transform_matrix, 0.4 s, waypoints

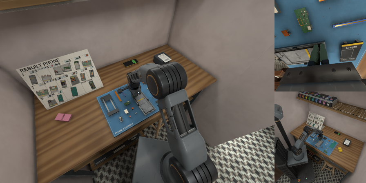R 466 277 41, -1 0 -100, 76 65 -1, 6. Base. Head 10 53. Camera 14 179 696, 60 10 -80, 17 -99 0
matrix: -0.650 0.760 -0.006 0.466 0.760 0.650 -0.002 0.277 0.002 -0.006 -1.000 0.041; gripper: 0.006
base: 0.000 0.000 0.000
head: 0.168 0.920

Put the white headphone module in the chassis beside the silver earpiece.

matrix: -0.650 0.760 -0.005 0.466 0.760 0.650 -0.002 0.277 0.002 -0.005 -1.000 0.037; gripper: 0.005
